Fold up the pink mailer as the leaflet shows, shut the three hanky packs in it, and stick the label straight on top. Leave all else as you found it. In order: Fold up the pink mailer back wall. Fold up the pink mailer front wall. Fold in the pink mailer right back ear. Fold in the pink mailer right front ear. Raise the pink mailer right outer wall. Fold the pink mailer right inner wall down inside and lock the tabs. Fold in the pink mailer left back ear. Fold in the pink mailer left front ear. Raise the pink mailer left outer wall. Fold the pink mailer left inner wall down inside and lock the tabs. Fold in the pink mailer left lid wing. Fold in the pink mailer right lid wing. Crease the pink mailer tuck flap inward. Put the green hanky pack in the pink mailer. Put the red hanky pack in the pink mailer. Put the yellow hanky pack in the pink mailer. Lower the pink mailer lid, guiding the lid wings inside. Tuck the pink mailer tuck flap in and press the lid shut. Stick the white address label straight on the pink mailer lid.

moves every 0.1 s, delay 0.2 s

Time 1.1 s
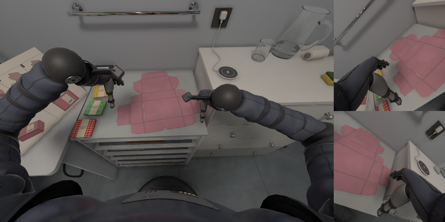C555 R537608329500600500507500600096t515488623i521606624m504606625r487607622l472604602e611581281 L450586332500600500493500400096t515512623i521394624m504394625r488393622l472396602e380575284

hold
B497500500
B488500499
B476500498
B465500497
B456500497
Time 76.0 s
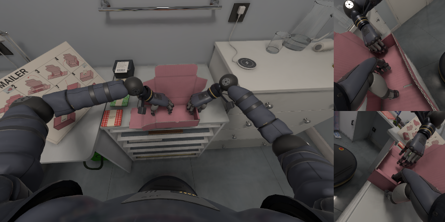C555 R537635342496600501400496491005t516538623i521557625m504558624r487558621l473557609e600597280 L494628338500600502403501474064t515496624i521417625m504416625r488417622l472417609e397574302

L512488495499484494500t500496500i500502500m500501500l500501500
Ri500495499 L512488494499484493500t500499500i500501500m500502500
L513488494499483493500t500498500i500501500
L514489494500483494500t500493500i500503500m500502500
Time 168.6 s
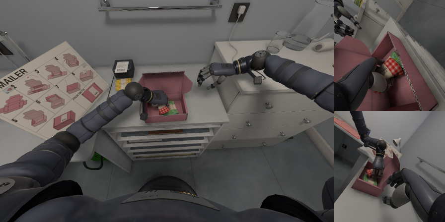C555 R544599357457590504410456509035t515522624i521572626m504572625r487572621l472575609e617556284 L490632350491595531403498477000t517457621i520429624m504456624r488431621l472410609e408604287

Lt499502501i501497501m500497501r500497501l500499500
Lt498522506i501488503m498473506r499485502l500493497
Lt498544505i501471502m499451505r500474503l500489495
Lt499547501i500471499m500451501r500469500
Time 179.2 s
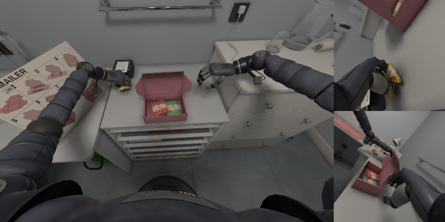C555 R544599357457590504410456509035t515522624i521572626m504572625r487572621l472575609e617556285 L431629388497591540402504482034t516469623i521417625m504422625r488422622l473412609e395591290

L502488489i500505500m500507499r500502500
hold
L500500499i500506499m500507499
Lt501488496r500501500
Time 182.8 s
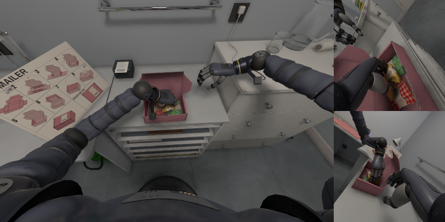C555 R544600357457590504410456509035t515522624i521572626m504572625r487572621l472575609e617556284 L498628347491595531403498477030t516467623i520420626m504424625r488426622l473411609e414604290

L500500500t499508503i500494502m500494501r499488502l499493497
Lt499533503i501481501m500478501r500476501l499487494
Lt499540499i501480499m500477501r500472500l500488495
Lt500537495i501483497m500475498r500482498l500491496
Lt500520495i500491497m500487498r500489498l499493497
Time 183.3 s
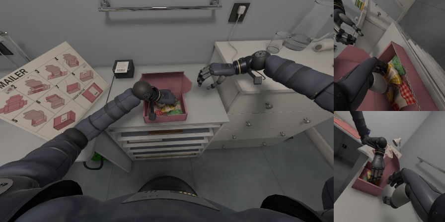C555 R544600357457590504410456509035t515522624i521572626m504572625r487572621l472575609e617556284 L498628347491595531403498477065t515488627i521405627m504410627r487409624l473406607e414604290

Lt500506498i500495498r500495499l499495497
Li500499500l499496498
L500497499m500501500
L500490497
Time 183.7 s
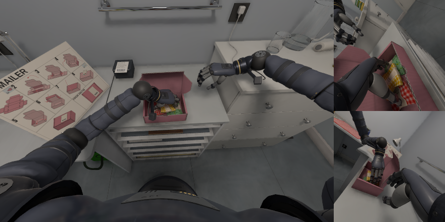C555 R544600357457590504410456509035t515522624i521572626m504572625r487572621l472575609e617556284 L498628347491595531403498477096t515514622i521393624m504393625r488394622l473399604e414604290

L500482494
L498474491
L496467487
L495463483
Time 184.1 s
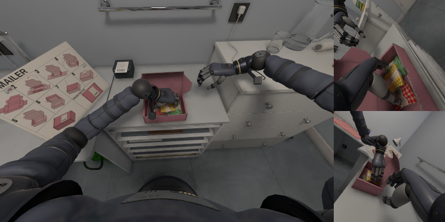C555 R544600357457590504410456509035t515522624i521572626m504572625r487572621l472575609e617556284 L498623345491595531403498477096t515513623i521394624m504394625r488393622l472396602e413602292

L496467484
L498482491
hold
hold
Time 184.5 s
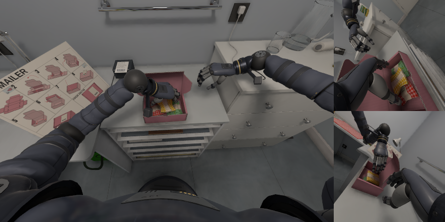C555 R544600357457590504410456509035t515522624i521572626m504572625r487572621l472575609e617556285 L497608339491595531403499477096t515513623i521394624m504394625r488393622l472396602e412599295

hold
hold
hold
hold
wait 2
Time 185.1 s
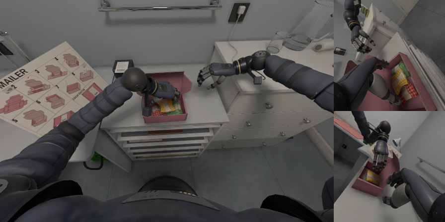C555 R544600357457590504410456509035t515522624i521572626m504572625r487572621l472575609e617556284 L497608339491595531403498477096t515513623i521394624m504394625r488393622l472396602e412599295

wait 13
R491499499e499507500 L481489496497499494500t500492502i500508501m500505500r500505500l500503502e484501489
R484499498e497510501 L463478492494498488500
R487499498 L455473490493498486500m500505500r500505500l500503502
L456473490493499487500t500496501i500501500m500501500r500504500l500503502
L459472491493499487500t500491501i500504501m500502500
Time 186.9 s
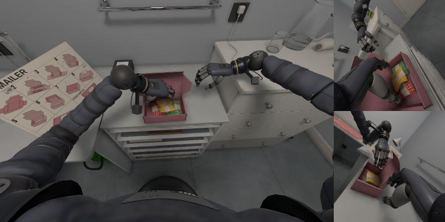C555 R540600356456590504410456509035t515522624i521572626m504572625r487572621l472575609e616559285 L487602337502597525403508475091t515506624i521402625m504398625r488398622l472398604e400598288

L462471493493498487500t500500499i500499500m500503500
L463469501492498487500t500502499i500499500
L466469511492498487500
L474471524493498487500t500502500
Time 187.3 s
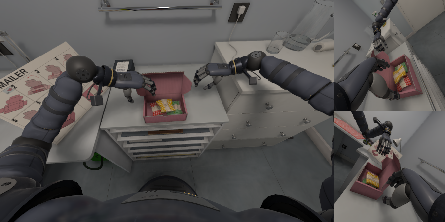C555 R540600356456590504410456509035t515522624i521572626m504572625r487572621l472575609e616559285 L470590333521597515407524471084t515501625i521403626m504401625r488401622l472401605e387593278

L485476535493498487500
L498487542493498487500
L508502543493498488500
L513521534494498488500
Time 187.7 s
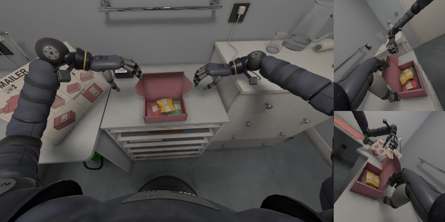C555 R540599356457590504410456509035t515522624i521572626m504572625r487572621l472575609e617559285 L461578345540592506415539465088t515505624i521402625m504402625r488401622l472401605e390591284

L514532522495498489500
L510524509497499494500
L504508502
hold
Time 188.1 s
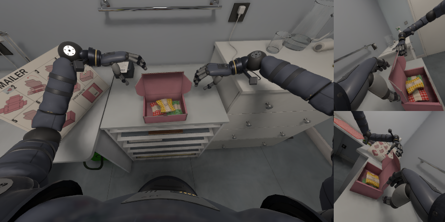C555 R540600356457590504410456509035t515522624i521572626m504572625r487572621l472575609e616559285 L467587357555584498423549459088t515505624i521402625m504402625r488401622l472401605e398597286

hold
hold
hold
hold
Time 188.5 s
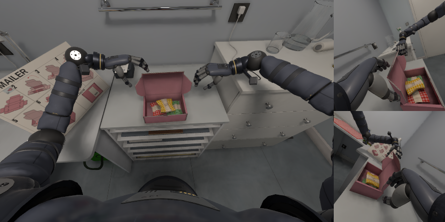C555 R540599356457590504410456509035t515522624i521572626m504572625r487572621l472575609e616559285 L467587357555584499423550459088t515505624i521402625m504402625r488401622l472401605e398597286

L499499500
hold
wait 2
R493500501 L505505500499496495500
R488500500 L510509501499494491500
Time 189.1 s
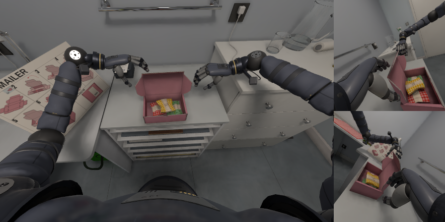C555 R540600356457590504410456509035t515522624i521572626m504572625r487572621l472575609e616559285 L467587358556583499424550459088t515505624i521402625m504402625r488401622l472401605e398597286

R487501494 L512508498501496493500
R489502489 L512503495504499497500
R490503486 L513502492505501500500
R489503487 L514501492505502500500
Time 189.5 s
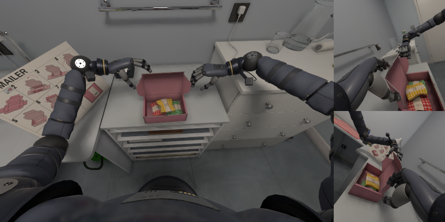C555 R535600354457590504410456509035t515522624i521572626m504571625r487572621l472575609e616559285 L472590357562578503431557456088t515505624i521402625m504402625r488401622l472401605e401603282

R487503490 L513501495
R485502493 L511501498502501499500
R485501496m500501501 L511501500
R487500499m500502501 L510501500
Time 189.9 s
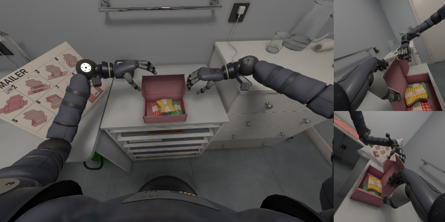C555 R530601350457590504410456509035t515522624i521572626m504571625r487572621l472575609e617560284 L477590355563578506430559461089t515506624i521402625m504402625r488401622l472401605e402605281

R492500500 L506500500t500498501
Rm500503500
L501500500500500500500
Lt500497500
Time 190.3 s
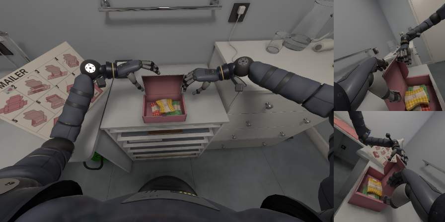C555 R526601350456590504411456509035t515522624i521572626m504571625r487572621l472575609e615560286 L480590355563578506430560461089t515506624i521402625m504402625r488401622l472401605e404605282

Rm500503501r501501501 L500501500
hold
R499499499m500503501 L501500501499502502500
R498499498500502500500m500503500e503495498 L502500503499504504500
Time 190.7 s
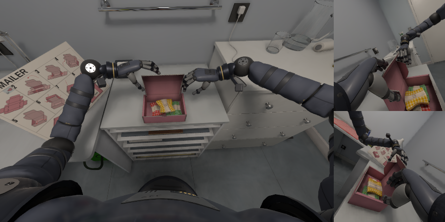C555 R526601350456590504411456509035t515522624i521572626m504571625r488573622l472575609e615560286 L480590355563578506430560461088t515505624i521401625m504402625r488401622l472401605e404605282

R499501495r499500500 L503502498501505505500i500501500
R500504492500501500500 L504505490505506505500
R501507490 L504507485508506504500
R501509490r500500499 L503508484509505502500
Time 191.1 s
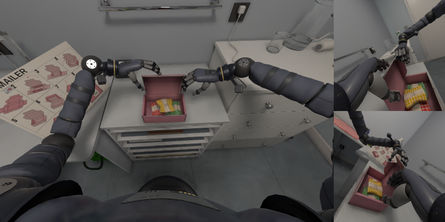C555 R526601347456590505411456511035t515522624i521572626m504572625r487572622l472575609e617559284 L481591353558582504424556467089t515505624i521401625m504402625r488401622l472401605e404603284

R501510490 L502509484510504500500i501502501
R501510490 L502510483510504500500
R501513489m499501501 L502513481510504501500t500497501
R501516488 L503516480512504501500
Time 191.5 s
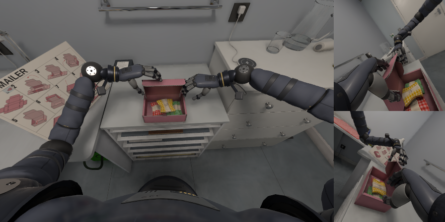C555 R526605343456590505411456511036t515522624i521572626m504573625r487572621l472575609e619561281 L482594347557581512421559480089t515505624i520400625m504402625r488401622l472401605e402607278

R503519488r500501501 L501519480513504502500i502503501
R505521489e504506492 L498522480513504502500
R506521492e503505494 L497524482514505502500
R505517495m500500499 L496525484514506503500i501504500
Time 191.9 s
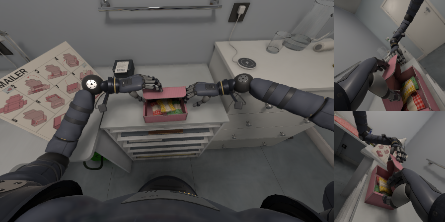C555 R528614338456590505411456511036t515522624i521572626m503573626r488573622l472575609e621564278 L481601339557578524420560496089t515504625i521400625m504401625r488401622l472401605e400611267

R510509498 L495519489510504503500i501505500
R517499500 L493510495505502501500t500499500i500504500
R514489499498505499500m501501500 L494504498502501501500
R506481495495513499500m501500500 Lm500503501
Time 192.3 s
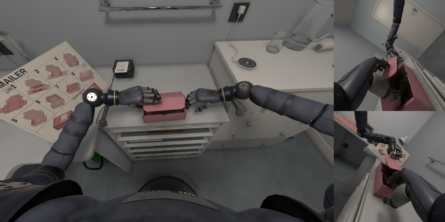C555 R532617336456590505411456511036t515522624i521572626m503573625r488573622l472575609e623565275 L479608335557575533419558509088t515504625i522402625m504400625r488401622l472401605e399614259

R499477492494517498500 Li499503501
R497476492494517498500m500499500 L499500500m501504501
R495476493493517498500e507465495
R494477494493518498500e504460500 Lm501505500
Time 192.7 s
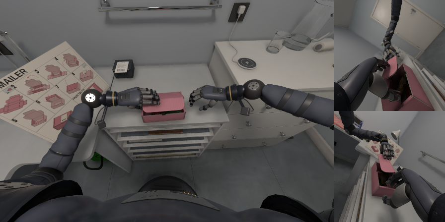C555 R534608334460591507415460534036t515522624i521572626m504572625r488573622l472575609e628557269 L479609334557576533418557510089t515505624i522402625m504400626r488401622l472401605e398613259

R492481496494516498500
R490487499495512499500 Li499503501m500505500
R490491501496510499500
R490492501496509499500e489472511
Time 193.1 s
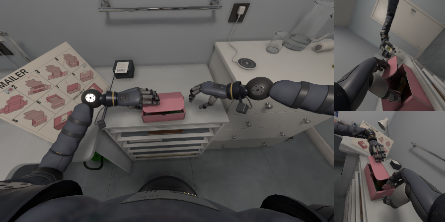C555 R530600332464593508425466557035t515522624i521572626m504572625r488573622l472575609e627541271 L479609335557576533418557510089t515505624i521402626m504401625r488401622l472401605e398613259

R489493500496510499500e493488508
R488496501495511499500e496505508 Lm500505500
R487496503496511499500 Lt501497500
R484497503495513499500
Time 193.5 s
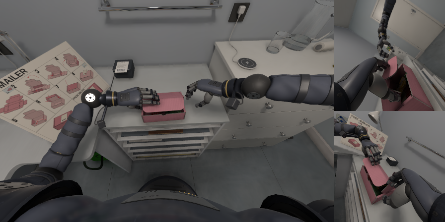C555 R526598332467594507433471568035t515522624i521572626m504572625r488573622l472575609e624534275 L479609334557576533418557510088t515505624i521402626m504402625r488401622l472401605e398613259

R480497502494516499500 Lt501497501i499502500
R478498503494518499500 Lt501497501
R478498503494518498500
R478499503493518498500 Li500501500
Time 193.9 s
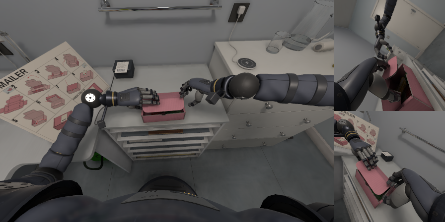C555 R518597333470595507450478584035t515522624i521572626m504572625r488573622l472575609e619541283 L478609334557576533418557510088t515505624i521403626m504402625r488401622l472401605e398613259

R478500502493518498500e470496529
R478501502494518498500 Lm499504501
R478500502494517498500 Li500501500
R485501501495512499500
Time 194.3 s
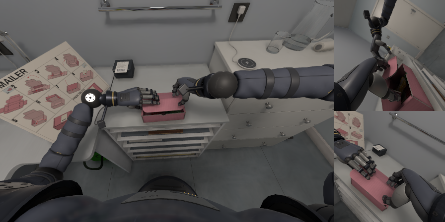C555 R508596334474597505474488596035t515522624i521572626m504572625r488573622l472575609e607540295 L479609334557576533418557510088t515505624i521402625m504402625r488401622l472401605e398613259

R494500501 Lm500504500
R500500501500501500500
hold
Li500501500
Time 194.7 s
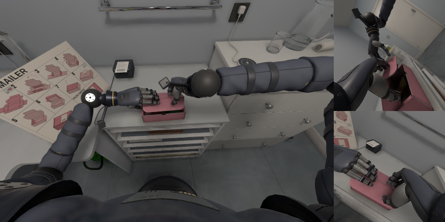C555 R504596334476597504485493599035t515522624i521572626m504572625r488573622l472575609e600540300 L478609334557576533418557510087t515504624i521402625m504402625r488401622l472401605e398613259

R499501500 Lt501494501i500504501r500503500
R496507504503498500500 Lt500492501i500505501m500503500r500507500l501506503
R493513508505496500500 L500499500
R494515509498497499500 L498488500
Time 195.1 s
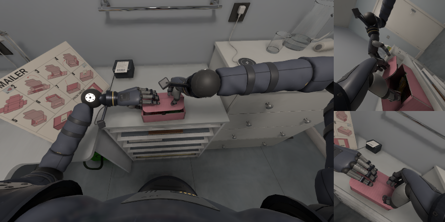C555 R504597335476597505483491598035t515522624i521572626m504572625r488573622l472575609e600541300 L479609335557576533418557510085t515503625i521403625m504402625r488404622l472402606e398613259

R496512508490499497500 L494475502i500505500m500504500r500502500
R498507504491500498500 L486475514497499503500t500495500i500503500m500502500l500501500
L480483530494498508500i500502500r500502500l500501501
R500501500499500500500m500500501 L489494541492497510500t500495500i500503500m500502500r500503500l500502501
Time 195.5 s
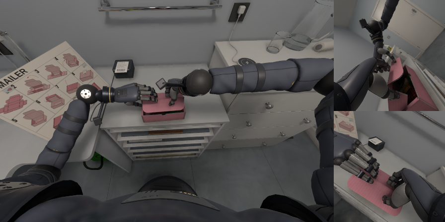C555 R502602338478598497480499598036t515521624i521572626m504572625r488573622l472575609e597542302 L475601337555577532417555508075t515497625i521408626m504406625r488408622l473407608e396610264

Rt500501501 L504502545492496511500t500502499i500500499m500503500l500505501
L514508540492497510500t500495499i500508499m500511500r500510500l500512501
L510506522496498506500t500492499i500511500m500512500r500512500l500512500
L503502505499499502500t500489500i500513500m500512500r500512500l500511500
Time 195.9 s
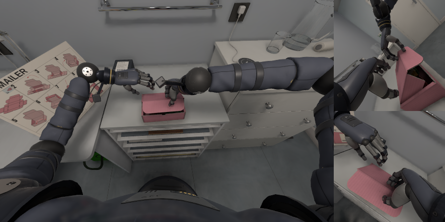C555 R502602338478598496480500598036t515521625i521572626m504572626r488573622l472575609e596542302 L475601354541588523409542499069t515495625i521411625m504410625r488413622l473414609e400602283

Rt500502500 Lt500489500i500512500m500512500r500506500l500504500
L500500499t500496500i500503500m500502500r500503500l500501500
Rt500501499 Lt501482497i500509499m500505499r500504500l500502500
Rt500501499m500499499 L500500500t500497500i500503500m500504500
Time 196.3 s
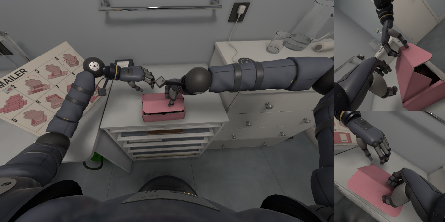C555 R502602338478598496480500598035t515522625i521572626m504572626r488573622l472575609e597542302 L475602356539589523409541497042t515482624i521425625m504424625r488424622l473423609e401601285

L501501503499500501500t500501500i500501500m500502500
R500501501 L507506513497499503500t500491498i500506499m500504499
L514512524496498506500t499501500i500499500m500501500
L520518531493497509500
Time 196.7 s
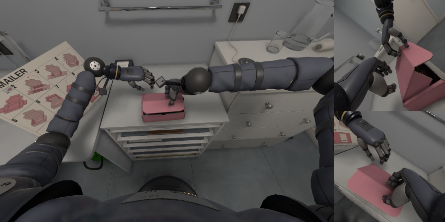C555 R502602338478598496480500598035t515522624i521572626m504572625r488573622l472575609e597542303 L477603358537590521408539496034t516477624i521429625m504427625r488427622l473425609e403600287

R501501501 L523523534491497511500
L524526534491496512500t500503501
L524530529491496513500
Rm500500501 L525535519492496512500
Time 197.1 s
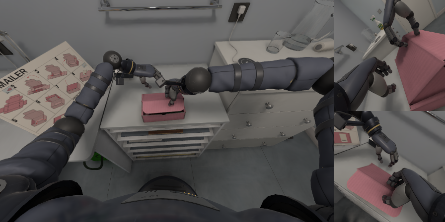C555 R502603338478598496480500598035t516521624i521572626m504572625r488573622l472575609e597542302 L487615373519598509403520487035t515478624i521428625m504428625r488428622l473425609e416594300

L523533511493497510500
Rt499502500 L513519505496498506500
Rm500501500 L503505501
hold
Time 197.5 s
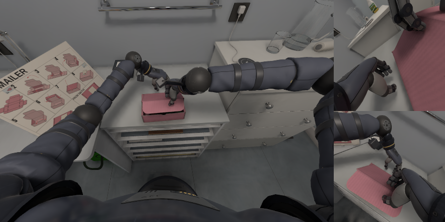C555 R502603338478597496480500598035t516522624i521572626m504572626r488573622l472575609e596542302 L493625377507600501402507482035t515478624i521428625m504428625r488428622l473425609e429590307

hold
Rt499501500 L501500487
R500501500501500500500m500499500 L502501476
R500501498506500501500 L501501482
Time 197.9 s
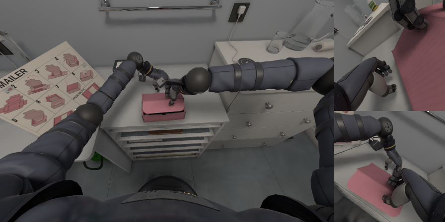C555 R502603338478597496480500598035t515522624i521572626m504573625r488573622l472575609e596542302 L494626375507600501402507482035t515478624i521428625m504428625r488428622l473425609e428592306

R500502496512500501500 L500500494
R501504495515500502500
R501504496515500502500 Li500501500
R500504496515500501500
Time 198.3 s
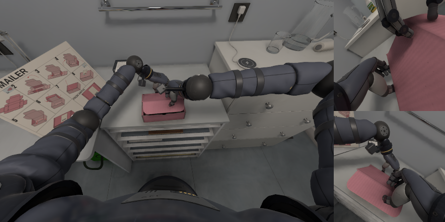C555 R502603337477597510481485597034t515522624i521572626m504572625r488573622l472575609e598546302 L494626371507600501402507482035t515478624i521428625m504428625r488428622l473425609e425594303

R500503496515499501500t499500500e500513499
R499504497513499502500 Li501500500
R500505499511500502500
R500506501510500501500
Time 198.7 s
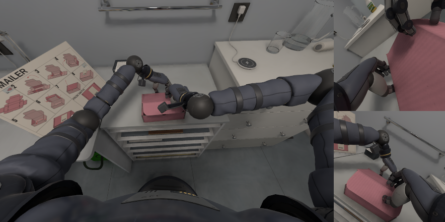C555 R502604336475592530480465592035t514522625i521572626m504572625r488573622l472575609e599552301 L494626371507600501402507482035t515478624i521428625m504428625r488428622l473425609e425594304

R500507502510500501500t501501499 Lt501500500i500500501
R499509504510501501500
R499511506509501500500t501503499
R499512507507501499500
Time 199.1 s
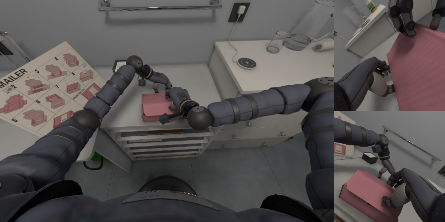C555 R502606337474586543481452586038t515519624i521572626m504572625r488573622l472575609e598558301 L494626371507600501402507482035t515478624i521428626m504428625r488428622l473425609e425594304

R499512507504501499500t500505500e494507502
R499511505504501498500t500506500 Li501501499
R500510503505502498500t500506500 L501501498500500500500t501500500
R500513502505502498500t499506500 L501501498
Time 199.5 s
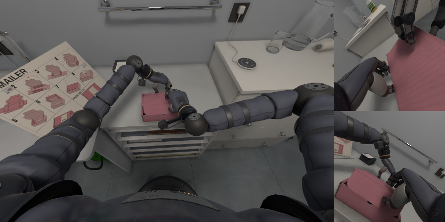C555 R501610339476584549481446582037t516519624i521572626m504572625r488573622l472575609e596562301 L493626371507600502402507482035t514478624i520428626m504428625r488428622l473425609e425594304

R500513501504502498500t499506500 Lt502500500
R500510500503502498500 Li502500500
R500507500t498504500
R500505501501501499500 Lt502500500
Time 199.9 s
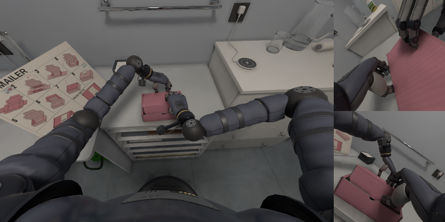C555 R502614338480582554482443580035t516522624i521572626m504572625r488573622l472575609e593566301 L494626371507600502402507481035t514478624i521429625m504428625r488428622l473425609e425594303

hold
Ri501500500m500501500 Lt502500500
R500501502501500500500
Lt502500500
Rt498504499
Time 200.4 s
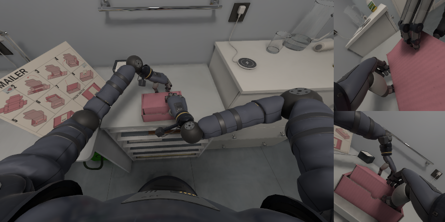C555 R502615338481582554482443580035t515522625i521572625m504572625r488573622l472575609e593567302 L494626371507600502402507481035t515478624i521428625m504428625r488428622l473425609e425594303

R501501502500500500500
R500503502495500499500 Lt502500500
R500505501490500498500i499500500m500499500e499490503
R500505499488502495500
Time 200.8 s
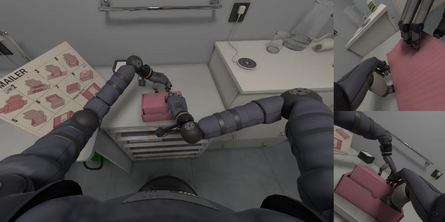C555 R502615338480582553481444580036t515522624i522572626m504573625r488573622l472575609e593566302 L494626371507600502402507481035t515478624i521428625m504428625r488428622l473425609e425594303

R500505498487503493500
R500506499485502494500t499505499 Lt502501500
R500506501483501496500m500497500
R500507502481500497500t500503500e500486503 Lt501501500
